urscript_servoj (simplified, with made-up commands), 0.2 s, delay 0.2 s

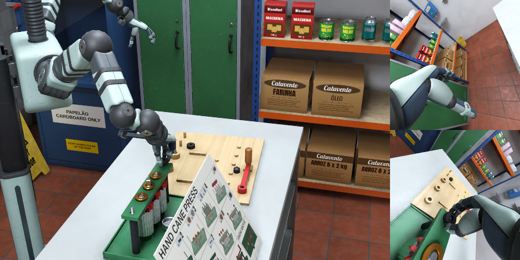R joints 153 43 -70 87 -69 -43 -71, 314 -540 164, 0 0 -100, 71 70 0, 22, tips 12 22 104, 20 57 105, 5 56 105, -8 34 55. L joints 151 54 44 119 60 0 -31, 489 273 247, 0 0 -100, -100 0 0, 81, tips 13 10 103, 18 -89 104, 3 -89 105, -11 -90 102. Torso joints 786. Base. Camera -87 -1901 1013, 31 83 -47, 93 -36 -3
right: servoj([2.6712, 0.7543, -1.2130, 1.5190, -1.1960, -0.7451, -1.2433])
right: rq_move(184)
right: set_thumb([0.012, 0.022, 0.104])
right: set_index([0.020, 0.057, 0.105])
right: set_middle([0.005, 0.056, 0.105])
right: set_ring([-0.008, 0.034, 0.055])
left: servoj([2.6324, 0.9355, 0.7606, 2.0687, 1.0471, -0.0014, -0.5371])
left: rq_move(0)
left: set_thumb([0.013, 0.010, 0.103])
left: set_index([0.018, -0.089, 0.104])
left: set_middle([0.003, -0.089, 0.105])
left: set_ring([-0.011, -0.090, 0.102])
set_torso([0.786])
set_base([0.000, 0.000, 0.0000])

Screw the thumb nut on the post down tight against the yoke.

right: servoj([2.6575, 0.4687, -1.3214, 2.0096, -0.9499, -0.1072, -0.8191])
right: rq_move(234)
right: set_thumb([0.016, 0.048, 0.095])
right: set_index([0.018, 0.045, 0.102])
right: set_middle([0.004, 0.044, 0.100])
right: set_ring([-0.008, 0.034, 0.051])
left: servoj([2.6290, 0.9341, 0.7599, 2.0631, 1.0444, -0.0023, -0.5408])
set_base([0.000, 0.000, 0.0004])
